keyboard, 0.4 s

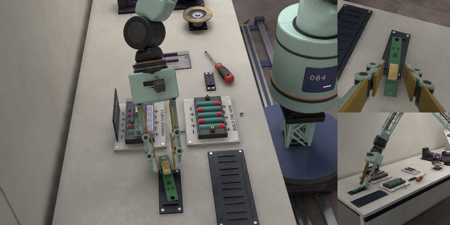R -65 887 778, 10 81 -57, -98 0 -18, 44. Camera 933, -4 68 73, 100 6 0

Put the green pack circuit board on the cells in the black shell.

> f1 x37
